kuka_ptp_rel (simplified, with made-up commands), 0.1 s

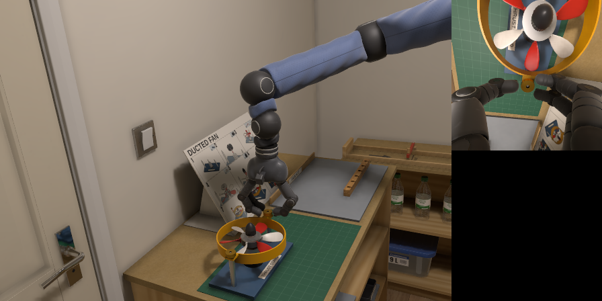R joints 70 37 -87 97 -82 -20 148, 745 -177 107, 5 -1 -100, 100 2 5, 27, tips 0 -26 158, 15 24 160, -15 24 160. Torso joints 938. Base. Camera 359 820 705, 42 -84 -35, -91 -41 -10

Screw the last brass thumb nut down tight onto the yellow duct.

PTP_REL {A1 0.35, A2 0.13, A3 -0.45, A4 -0.03, A5 0.46, A6 0.66, A7 -10.14}
GRIP(26.6)
